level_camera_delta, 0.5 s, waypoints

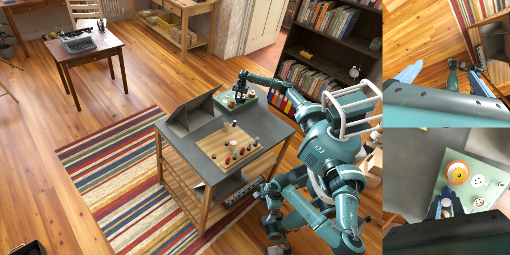R 419 1172 1514, 0 100 -1, -94 0 35, 24. L 411 1074 571, 0 100 0, 1 0 100, 110. Base. Camera 1282, 4 70 71, 100 -5 0

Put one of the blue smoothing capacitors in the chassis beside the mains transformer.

R500520501500500500496 L500500500500500500500 B500500500
